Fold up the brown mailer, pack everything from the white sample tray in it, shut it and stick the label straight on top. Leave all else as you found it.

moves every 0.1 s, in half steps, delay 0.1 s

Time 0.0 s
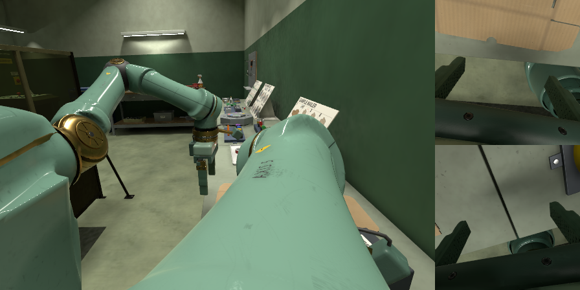C518 R515574298500600500484500401110e484513233 L491577402500600499484499401110e429501432

hold
R498496499 L498496499
R498488499e495482504 L498488499e499474494
R497476500e491468505 L497476500e502456491
R497464500e487458507 L497466500e501448493
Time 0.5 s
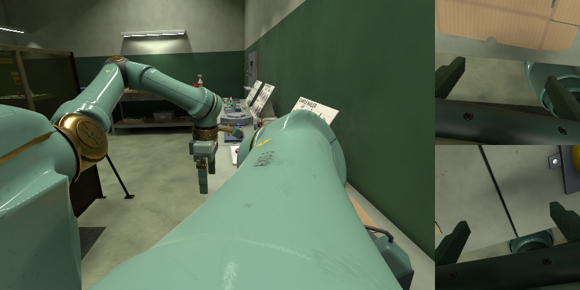C518 R515573298500600500484500401110e483511233 L491575402500600499484499401110e429499432

R497458500e485454506 L497460500e499446494
R500450500e484448508 L500450500e498442493
R500452500e484450508 L500450500500500497500e496444495
R497452500500500497500e484450508 L498452499e498448496
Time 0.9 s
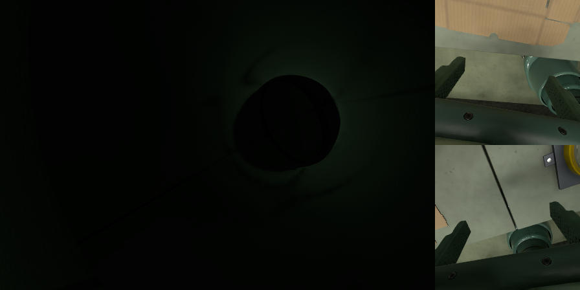C518 R515562298500600500484500401110e479499235 L491565402500600499484499401110e428484430

R497456500e487454507 L498454499e501452498
R500456500500500500500e487456507 L500456500e503454500
R500458500e488456509 L500458500e503456500
R500456500e487454507 L500456500e501454498
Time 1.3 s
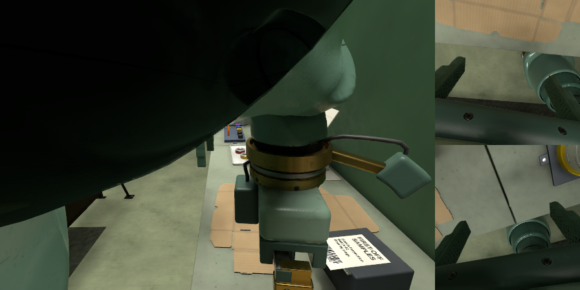C518 R515553298501600500484500401110e477491236 L491556402501600499485499401110e428476430

R498456499e488454506 L498456499e501454498
R498458499e489456507 L498458499e503456500
R500458500e489456507 L500458500e503456500
R500456500e489456507 L500456500e501454498
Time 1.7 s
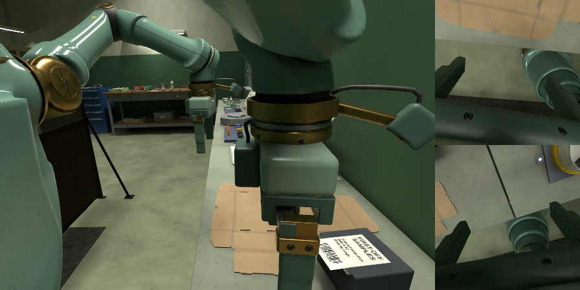C518 R515543298501600500484500401110e474479238 L491546402501600499485499401110e429464429

R500454500e489456507 L500454500e501454498
R498456499e491456505 L498456499500500500500e501454498
R498460499e491458505 L498458499e502456497
R500460500e492460507 L500458500e502456497
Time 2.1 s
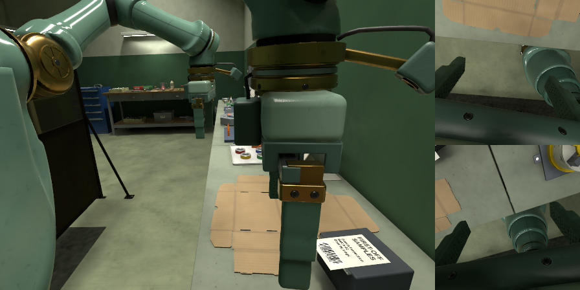C518 R515534298501600500484500401110e472469240 L491537402500600499485499401110e429454429

R500458500e492460507 L500458500e501456498
R500458500e492458507 L500458500e502454497
R500458500e492458507 L500458500e502454497
R500460500e494460505 L498460499e502456497
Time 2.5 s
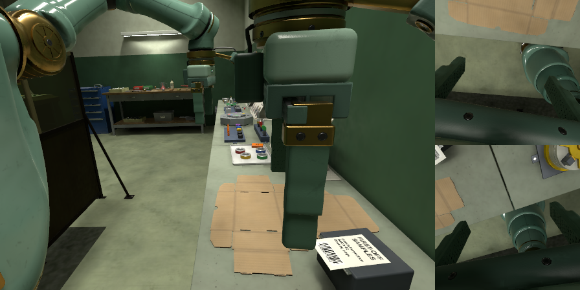C518 R515525298501600500484500401110e470461241 L491528402501600499485499401110e429444428

R500462500e494462505 L498462499e504456498
R500468500e496462505 L500466500500500500500e507458498
R498478499e498472503 L500476500e507466498
R498488499e499486502 L500488500e505480496
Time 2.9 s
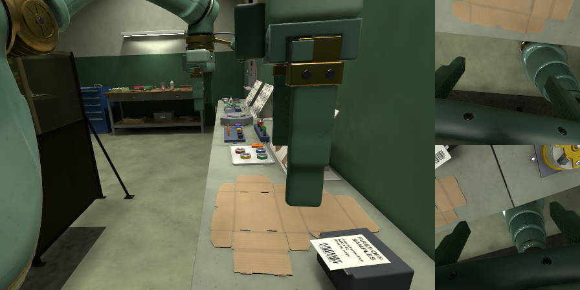C518 R515519298501600500484500401110e470454242 L491521402500600499485499401110e430437428

Re500496500
hold
hold
hold
B500501500
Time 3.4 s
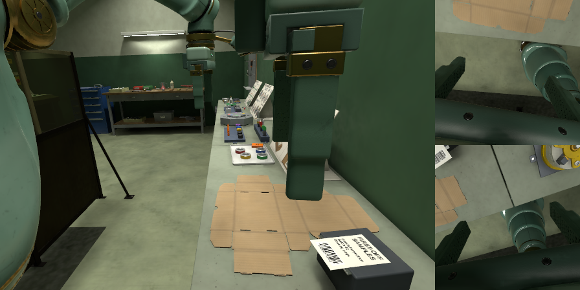C518 R515518298501600500484500401110e469453242 L491521402500600499485499401110e431435428

B500504501
B501509502
B501514502
B501519503
